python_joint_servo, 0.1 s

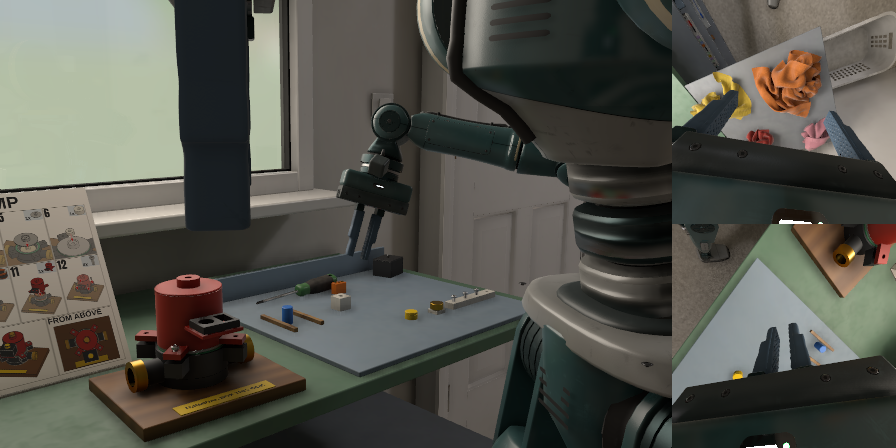R joints -50 23 57 127 66 -88 69, 170 -468 169, 28 12 -95, 96 -2 28, 14. L joints 102 72 -90 127 100 -97 56, 345 282 365, 0 0 -100, 0 100 0, 110. Torso joints 493. Base. Camera 333 563 393, -12 -98 -17, -99 12 0
right.servo_j([-0.878, 0.405, 0.990, 2.220, 1.144, -1.538, 1.204])
right.gripper.move(0.014)
left.servo_j([1.787, 1.256, -1.571, 2.221, 1.749, -1.692, 0.976])
left.gripper.move(0.110)
torso.move(0.493)
base.move(0.000, 0.000, 0.000)

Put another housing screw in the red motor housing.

right.servo_j([-0.878, 0.284, 1.093, 2.152, 1.106, -1.545, 0.898])
left.servo_j([1.787, 1.255, -1.571, 2.221, 1.750, -1.693, 0.977])
